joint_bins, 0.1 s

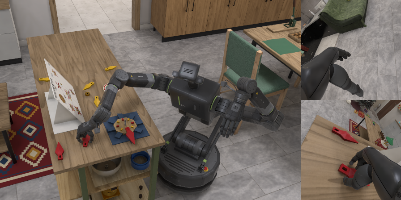R joints 137 31 -122 62 80 -79 85, 742 -352 805, 0 0 -100, 56 -83 0, 25, tips 15 19 124, 15 74 126, 7 44 74, -10 40 66, -21 39 59. L joints 163 60 -80 95 99 -111 37, 460 328 1082, 0 0 -100, -100 0 0, 96, tips 15 12 123, 21 -106 124, 4 -106 125, -13 -107 122, -28 -104 102. Torso joints 65. Base. Camera 1586 548 2103, -67 -39 -63, -54 84 5

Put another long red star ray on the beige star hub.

128 127 125 128 129 130 129 47 128 128 128 128 128 128 128 128 128 128 128 128 128 128 128 128 128 128 128 128 128 128 255 128 128 128 128 128 128 128 128 128 128 128 128 128 128 128 128 128 128 128
